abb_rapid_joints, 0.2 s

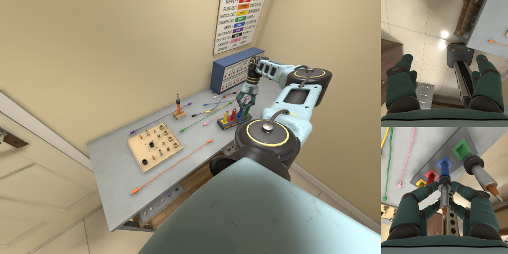R joints 77 102 -94 57 -73 90 -68, 211 -694 138, -8 23 -97, -93 -36 -1, 17, tips 18 -16 131, 19 17 130, -19 6 127, -19 -5 127. L joints 136 66 -115 117 -67 98 -41, 390 269 327, 0 0 -100, 0 -100 0, 112, tips 19 66 131, 19 -66 131, -19 -66 131, -19 66 131. Torso joints 720. Base. Head -52 50. Camera 100 -61 616, 40 -51 -76, -78 -62 0
T_ROB_R: MoveAbsJ [77.0,101.9,-94.1,57.2,-72.8,90.2,-68.1], vmax, fine, tool0;
T_ROB_R: g_MoveTo 16.9;
T_ROB_R: Set_thumb [18.1,-15.8,130.6];
T_ROB_R: Set_index [18.6,17.2,130.3];
T_ROB_R: Set_middle [-18.6,6.3,127.3];
T_ROB_R: Set_ring [-18.6,-5.0,126.9];
T_ROB_L: MoveAbsJ [135.7,66.4,-114.9,117.2,-66.5,97.9,-41.4], vmax, fine, tool0;
T_ROB_L: g_MoveTo 111.7;
T_ROB_L: Set_thumb [18.6,66.1,131.0];
T_ROB_L: Set_index [18.6,-66.1,131.0];
T_ROB_L: Set_middle [-18.6,-66.1,131.0];
T_ROB_L: Set_ring [-18.6,66.1,131.0];
Set_torso [719.9];
Set_base [0.0,0.0,0.0];
Set_head [-51.6,49.5];

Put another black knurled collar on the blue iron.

T_ROB_R: MoveAbsJ [76.8,102.1,-94.5,56.9,-70.9,89.2,-61.8], vmax, fine, tool0;
T_ROB_R: g_MoveTo 1.7;
T_ROB_R: Set_thumb [18.1,-2.9,125.6];
T_ROB_R: Set_index [18.6,-2.7,122.3];
T_ROB_R: Set_middle [-18.6,-2.2,123.3];
T_ROB_R: Set_ring [-18.6,3.5,122.9];
T_ROB_L: MoveAbsJ [135.8,66.3,-114.8,117.2,-66.5,97.9,-41.3], vmax, fine, tool0;
Set_base [0.0,-0.1,0.0];
Set_head [-51.5,49.5];
